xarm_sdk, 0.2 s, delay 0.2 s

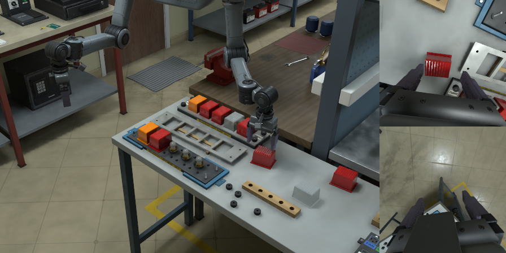R 540 -246 208, 0 0 -100, -63 -78 0, 94. L 266 516 97, 0 -1 -100, -2 -100 1, 91. Base. Camera 1625 1054 1154, -70 -45 -56, -53 85 -1
right.set_servo_cartesian([540.2, -245.5, 207.6, 179.9, -0.1, -38.7])
right.set_gripper_position(850)
left.set_servo_cartesian([266.5, 515.8, 97.1, 179.4, 0.1, -0.9])
left.set_gripper_position(819)
base.move(0.0, 0.0, 0.0)

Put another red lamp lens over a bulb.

right.set_servo_cartesian([540.1, -245.7, 207.6, 179.9, -0.1, -38.8])
left.set_servo_cartesian([257.7, 528.2, 86.2, 179.9, 0.1, 2.6])
base.move(0.0, 0.1, 0.0)
